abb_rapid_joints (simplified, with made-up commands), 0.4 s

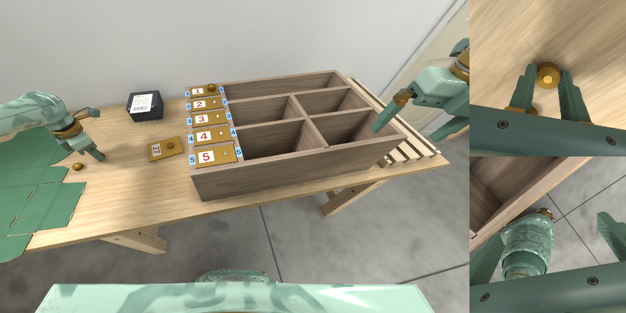R joints 99 74 -71 114 -132 135 3, 427 -372 237, 0 1 -100, -21 -98 -1, 110. L joints 91 63 -101 72 116 -82 -9, 525 492 11, 0 0 -100, -67 -74 0, 27. Torso joints 262. Base. Head 0 54. Camera 171 0 500, 58 0 -81, 0 -100 0
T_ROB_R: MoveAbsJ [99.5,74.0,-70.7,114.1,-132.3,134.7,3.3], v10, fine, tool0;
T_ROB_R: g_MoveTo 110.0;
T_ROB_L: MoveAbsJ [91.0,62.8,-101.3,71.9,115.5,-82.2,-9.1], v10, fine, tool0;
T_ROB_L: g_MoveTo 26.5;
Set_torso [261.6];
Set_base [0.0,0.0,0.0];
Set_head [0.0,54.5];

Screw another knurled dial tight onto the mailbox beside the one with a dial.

T_ROB_R: MoveAbsJ [99.5,74.0,-70.7,114.0,-132.3,134.7,3.2], v10, fine, tool0;
T_ROB_L: MoveAbsJ [98.9,64.0,-101.3,78.6,118.9,-91.6,1.3], v200, fine, tool0;
T_ROB_L: g_MoveTo 0.4;
Set_base [0.1,0.1,0.0];
